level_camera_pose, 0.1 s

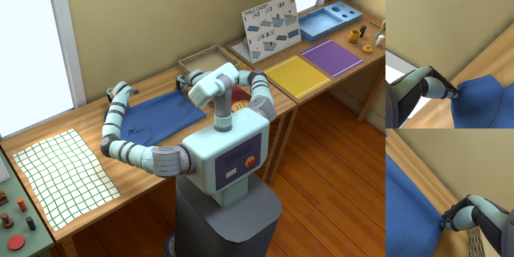R 12 1454 1632, -10 99 14, -59 -17 79, 0, tips 14 32 105, 20 43 106, 3 40 105. L -313 1412 1471, -10 99 11, 66 15 -73, 0, tips 14 -33 106, 16 -43 105, 6 -41 107. Base. Camera 1491, 4 73 68, 100 -6 0
R503864658490599514441483579000t500500500i500500500m500500500 L422853618490599511566515427000t500500500i500500500m500500500 B500500500

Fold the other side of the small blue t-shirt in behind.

R504863657486597519442477578000t500517494i496489495m501495497 L425850613487598515564520426000t501480493i501513495m498508496
